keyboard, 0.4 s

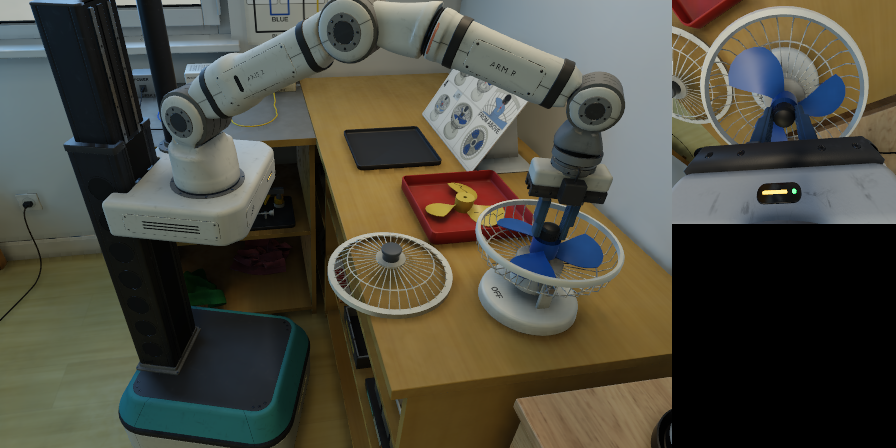R 367 464 643, -1 100 0, 98 1 -18, 30. Base. Camera 630, 1 58 81, 100 -2 0

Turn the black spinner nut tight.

> w1 k1 e48 x5
